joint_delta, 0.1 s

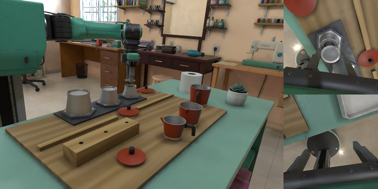R joints 108 52 -80 132 -65 100 -97, 380 -196 267, 1 0 -100, 0 -100 0, 110. L joints 99 92 -98 129 -89 91 -79, 386 444 115, 0 0 -100, 90 -44 0, 48. Torso joints 593. Base. Camera 1099 -144 337, -69 65 -31, 67 74 6

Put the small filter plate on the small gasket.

R500500500500500500500500 L493508496498491495490497 B500500500
